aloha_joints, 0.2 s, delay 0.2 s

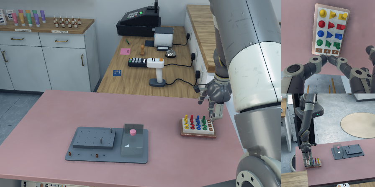R joints 5 48 -26 99 22 44 -47, 594 -235 93, 6 -1 -100, 97 -23 6, 1, tips 0 -14 175, 30 95 176, 0 10 178, -30 95 177. Torso joints 828. Base. Camera -74 253 697, 81 -21 -55, -24 -97 1
[0.081, 0.835, -0.451, 1.724, 0.383, 0.761, -0.815, 0.01, 0.000, -0.014, 0.175, 0.030, 0.095, 0.176, 0.000, 0.010, 0.178, -0.030, 0.095, 0.177, 0.828, 0.000, 0.000, 0.000]

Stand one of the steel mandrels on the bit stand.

[0.089, 0.853, -0.441, 1.724, 0.407, 0.731, -0.820, 0.00, 0.000, -0.008, 0.173, 0.030, 0.095, 0.176, 0.000, -0.001, 0.174, -0.030, 0.094, 0.177, 0.828, 0.000, 0.000, 0.000]
